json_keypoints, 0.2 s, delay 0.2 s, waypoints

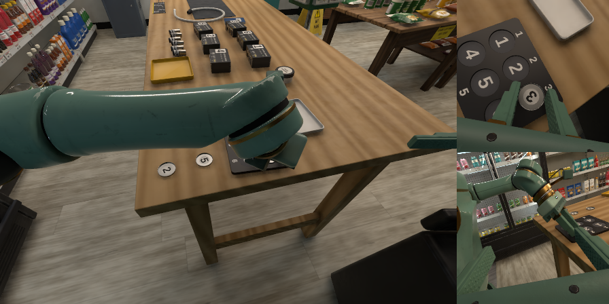R 304 -331 119, 38 92 -7, 92 -38 1, 110. L 482 -190 24, 37 -42 -83, -75 -66 0, 35. Camera 261 -25 325, 62 -21 -76, -32 -95 0
{"right": {"points": [258.5, -441.1, 127.7, 244.4, -305.6, 118.8, 364.4, -355.4, 119.5]}, "left": {"points": [437.6, -139.7, 122.9, 461.9, -208.1, 23.5, 503.0, -171.5, 23.6]}}

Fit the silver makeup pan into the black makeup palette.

{"right": {"points": [258.4, -441.3, 127.5, 243.9, -305.9, 118.7, 364.1, -355.3, 119.6]}, "left": {"points": [437.3, -140.0, 126.4, 459.3, -210.3, 26.8, 504.9, -169.7, 27.0]}}
